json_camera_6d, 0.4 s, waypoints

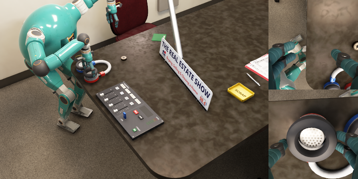R -283 -120 1899, 6 74 67, -54 -53 65, 85, tips 0 -55 145, 12 47 146, -12 47 146. L -148 -470 2112, 5 75 66, 54 54 -64, 66, tips 0 42 145, 12 -41 147, -12 -41 147. Base. Camera 1215, -5 -75 -66
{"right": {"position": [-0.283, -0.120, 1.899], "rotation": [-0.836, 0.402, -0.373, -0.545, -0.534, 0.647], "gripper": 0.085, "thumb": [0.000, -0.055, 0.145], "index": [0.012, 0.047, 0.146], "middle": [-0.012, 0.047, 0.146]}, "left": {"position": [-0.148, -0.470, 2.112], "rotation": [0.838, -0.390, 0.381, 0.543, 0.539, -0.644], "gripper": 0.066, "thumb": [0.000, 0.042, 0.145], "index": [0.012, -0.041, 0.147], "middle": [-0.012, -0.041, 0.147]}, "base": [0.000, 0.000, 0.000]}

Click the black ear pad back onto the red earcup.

{"right": {"position": [-0.281, -0.114, 1.907], "rotation": [-0.832, 0.403, -0.381, -0.552, -0.537, 0.638], "gripper": 0.070, "thumb": [0.000, -0.004, 0.134], "index": [0.012, 0.008, 0.137], "middle": [-0.012, 0.008, 0.138]}, "left": {"position": [-0.149, -0.469, 2.112], "rotation": [0.841, -0.390, 0.376, 0.540, 0.544, -0.642], "gripper": 0.066, "thumb": [0.000, 0.042, 0.145], "index": [0.012, -0.041, 0.147], "middle": [-0.012, -0.041, 0.147]}, "base": [0.000, 0.000, 0.000]}
